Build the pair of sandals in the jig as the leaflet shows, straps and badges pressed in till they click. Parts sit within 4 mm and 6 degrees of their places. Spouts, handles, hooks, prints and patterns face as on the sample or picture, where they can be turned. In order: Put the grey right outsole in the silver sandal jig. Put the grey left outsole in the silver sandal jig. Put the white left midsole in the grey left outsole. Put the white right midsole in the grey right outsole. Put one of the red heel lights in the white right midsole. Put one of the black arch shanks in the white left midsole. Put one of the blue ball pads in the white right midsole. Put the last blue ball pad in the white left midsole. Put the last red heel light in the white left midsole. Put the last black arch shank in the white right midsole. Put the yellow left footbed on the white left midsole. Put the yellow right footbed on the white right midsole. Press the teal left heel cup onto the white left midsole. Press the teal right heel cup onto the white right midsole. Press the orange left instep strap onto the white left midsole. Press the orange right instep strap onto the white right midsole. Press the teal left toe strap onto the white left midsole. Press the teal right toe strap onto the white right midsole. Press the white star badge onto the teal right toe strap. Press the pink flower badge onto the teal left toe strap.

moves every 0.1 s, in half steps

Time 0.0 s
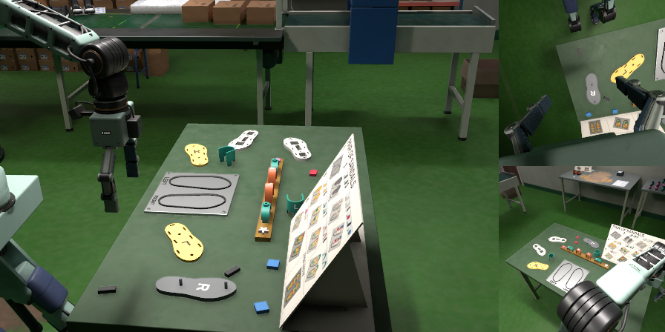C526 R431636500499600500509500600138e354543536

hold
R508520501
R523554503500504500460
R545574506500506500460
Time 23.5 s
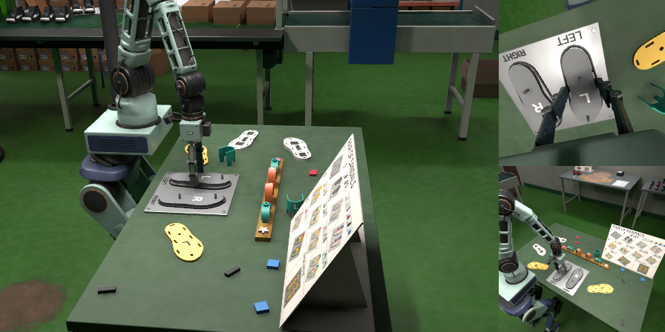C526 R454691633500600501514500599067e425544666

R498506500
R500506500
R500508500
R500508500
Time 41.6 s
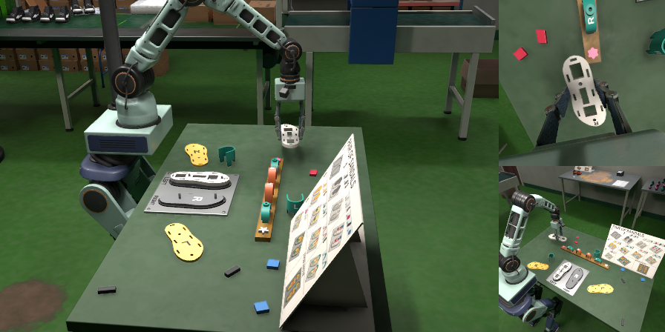C526 R527678677500600500400500507056e455557671

R436488440500536502500
R438498440500538502500
R438500440500538502500
R436500442500538500500
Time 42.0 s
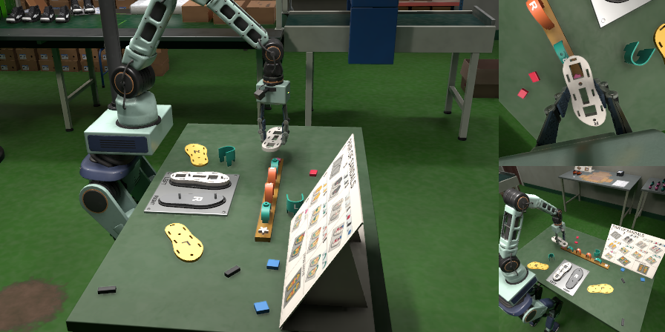C526 R513676664500600500406500535056e444551669

R438500442500536500500
R436500440500536502500
R438500442500538502500
R438500442498538502500
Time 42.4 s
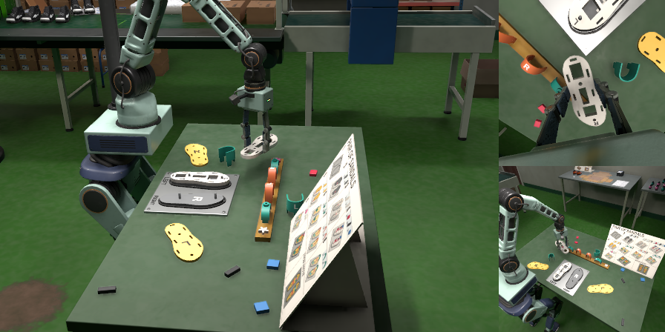C526 R499676651500600501420500560056e436547668

R436500442498536502500
R438500442500536500500
R436500440500538500500
R436500440500538502500
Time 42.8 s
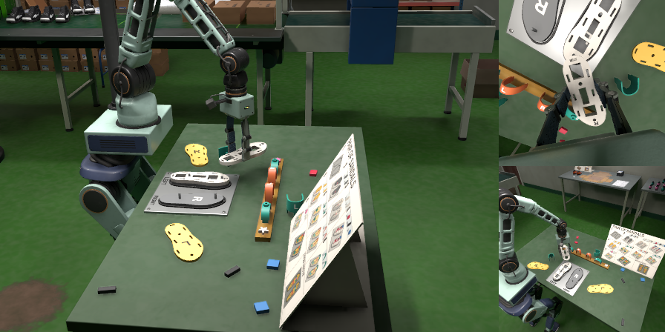C526 R485676638500600501440499580056e429545668

R436500440498536502500
R438500440498536500500
R436500440500538500500
R436500440500538502500
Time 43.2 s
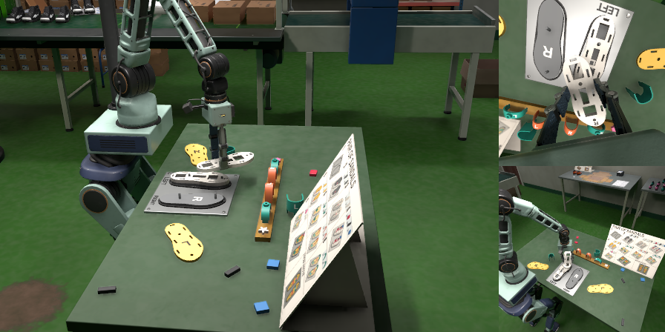C526 R471676625500600501466499594056e424544666

R438502442500536502500
R438508442498536502500
R438516442498536500500
R440528443498536500500
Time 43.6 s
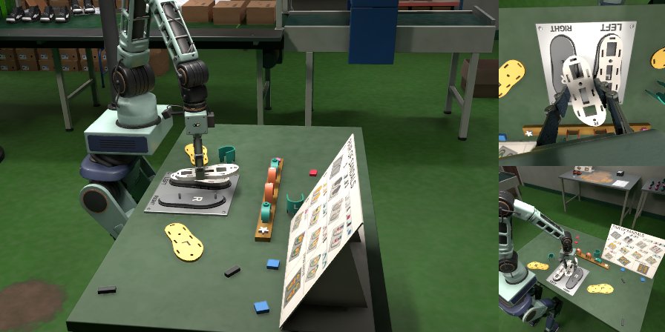C526 R457678613500600501493499600056e422544662

R443536447500534500500
R459530461500524502500
R473520475498516502500
R488508487498508500500
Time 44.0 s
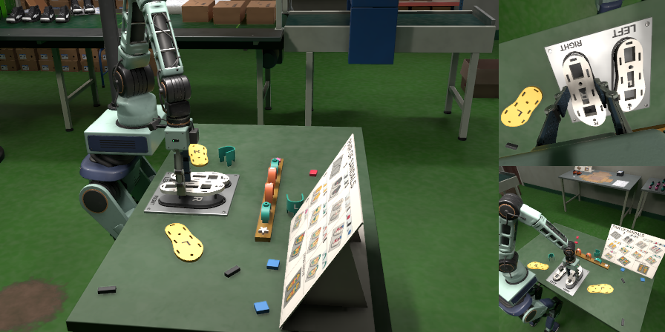C526 R447684604499600501513499599056e424547655

R497502496
hold
hold
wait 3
R500502500
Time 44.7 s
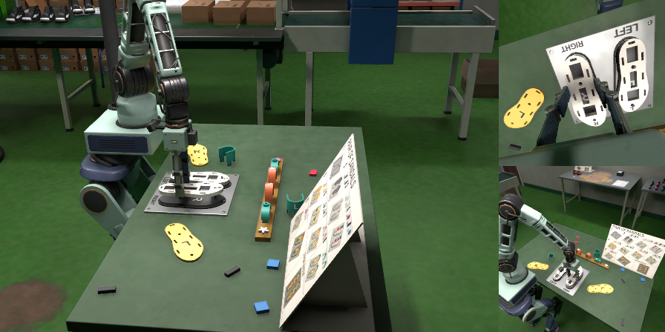C526 R447685603500600501514499599056e424547655

R500504500
R500506502
R500508502
R500514500
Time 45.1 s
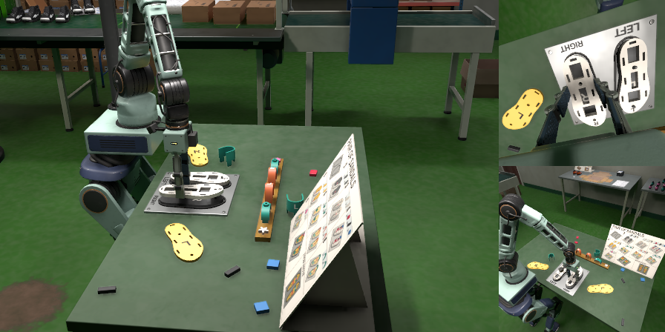C526 R447686604500600501513499599056e424547654

R500518500
R500520500
R500518500
R500512500
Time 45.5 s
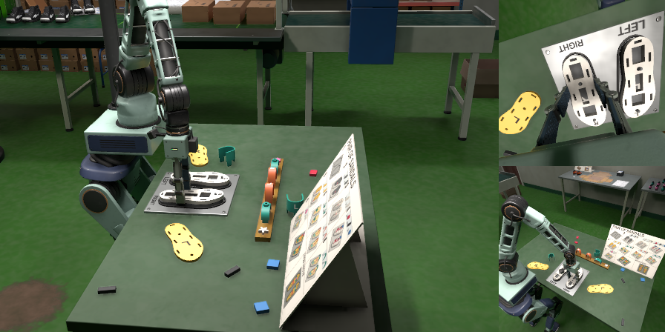C526 R447690604500600501513499599056e426549651

hold
hold
R500502500500500502510
hold
R500502500500500500500
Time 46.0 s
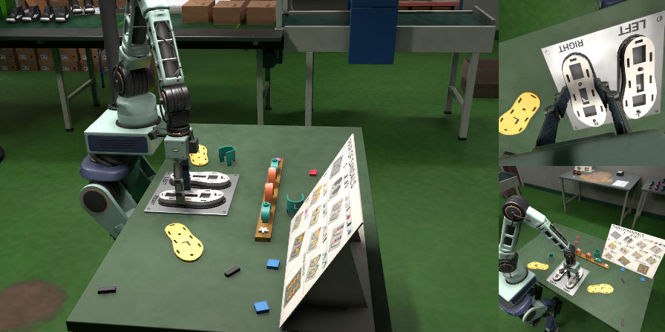C526 R447691604499600501513499599063e427549651

hold
hold
hold
R500486500
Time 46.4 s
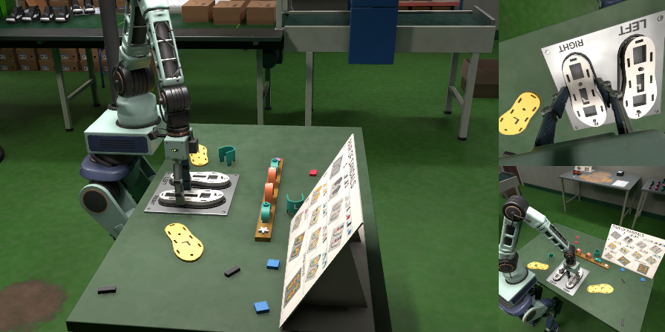C526 R447691603499600501514500599067e426549651

R502470502
R513448506500498500500
R528434512500496500471
R553434521500494500500
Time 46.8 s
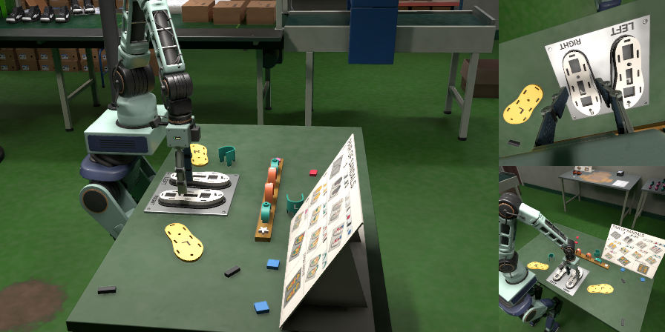C526 R450680605499600500512500599067e423546658

R575452531500492500500
R590474537500492500500
R594490538502490500500
R596498540502490500500
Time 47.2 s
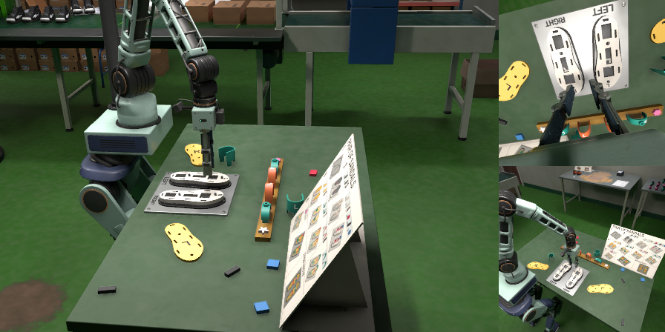C526 R468673612499600500505500600038e426545663

R594500538500490500500
R594500538500490500500
R594500538500490498500
R594502538500490498500
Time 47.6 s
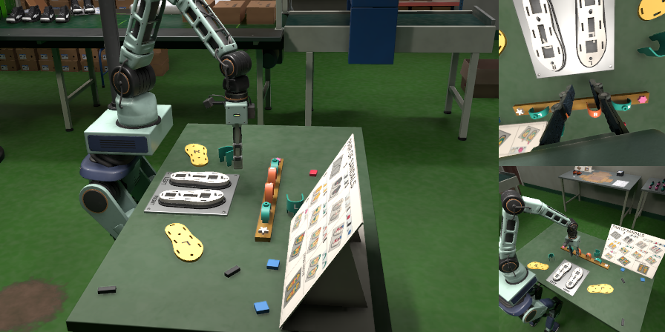C526 R489673620499600500498500600038e435548663

R594500540502490498500
R594500540502492498500
R594500538500492498500
R596500538500490498500
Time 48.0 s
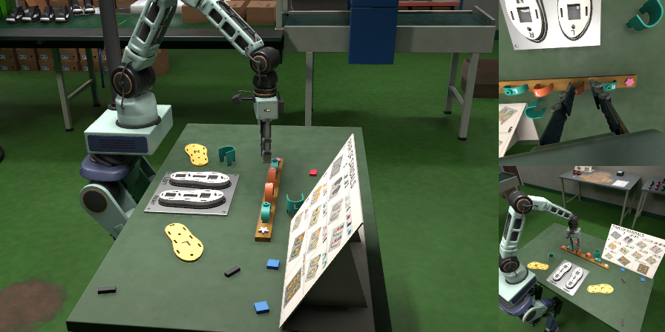C526 R510673629499600500491500600038e446553663

R594500538500490500500
R594500538500490500500
R594502538500490498500
R594508538500490498500
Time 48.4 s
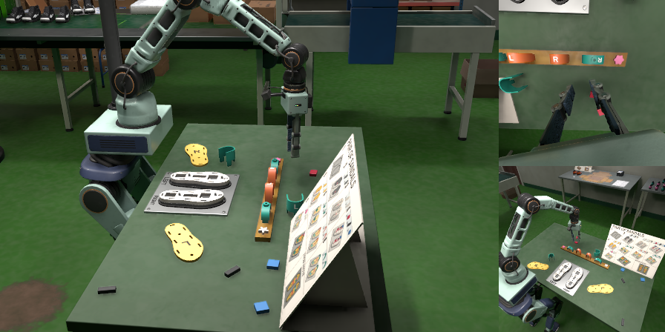C526 R531673637499600500483500599038e458562663

R594516538500490498500
R590532537500490498500
R583546533500492498500
R577556532500492498500
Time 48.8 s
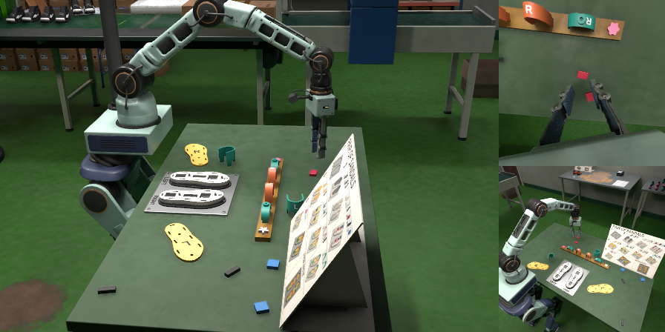C526 R550680645498600500477500597038e473575665

R573556531500492498500
R557544523500494498500
R536528513
R517514506
